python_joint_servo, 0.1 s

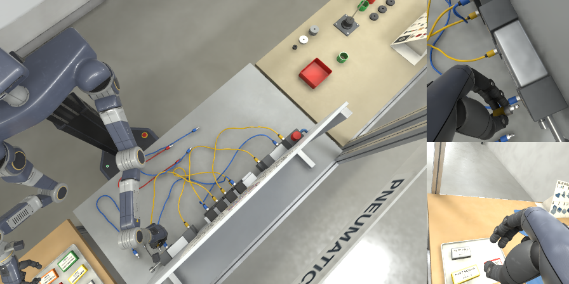R joints 40 21 12 120 20 -94 -2, 410 -456 1101, 32 8 -94, 77 -60 21, 28, tips 15 25 124, 24 68 125, 6 68 125, -10 40 66, -21 39 60. L joints -25 67 -13 35 -2 -94 130, 642 -62 1025, 28 -48 -83, 0 -86 50, 9, tips 13 -34 125, 23 -57 126, 6 -59 125, -10 -43 56, -22 -41 51. Torso joints 691. Base. Camera 676 224 2173, -17 16 -97, 68 74 0
right.servo_j([0.705, 0.368, 0.217, 2.097, 0.343, -1.642, -0.037])
right.gripper.move(0.028)
right.move_thumb(0.015, 0.025, 0.124)
right.move_index(0.024, 0.068, 0.125)
right.move_middle(0.006, 0.068, 0.125)
right.move_ring(-0.010, 0.040, 0.066)
right.move_little(-0.021, 0.039, 0.060)
left.servo_j([-0.442, 1.165, -0.223, 0.614, -0.029, -1.642, 2.265])
left.gripper.move(0.009)
left.move_thumb(0.013, -0.034, 0.125)
left.move_index(0.023, -0.057, 0.126)
left.move_middle(0.006, -0.059, 0.125)
left.move_ring(-0.010, -0.043, 0.056)
left.move_little(-0.022, -0.041, 0.051)
torso.move(0.691)
base.move(0.000, 0.000, 0.000)

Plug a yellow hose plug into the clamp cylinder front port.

right.servo_j([0.706, 0.368, 0.217, 2.098, 0.343, -1.643, -0.038])
right.move_index(0.023, 0.069, 0.125)
left.servo_j([-0.442, 1.206, -0.218, 0.535, -0.025, -1.604, 2.257])
left.gripper.move(0.000)
left.move_thumb(0.017, -0.061, 0.114)
left.move_index(0.021, -0.043, 0.121)
left.move_middle(0.005, -0.046, 0.119)
left.move_ring(-0.010, -0.044, 0.055)
left.move_little(-0.021, -0.041, 0.051)
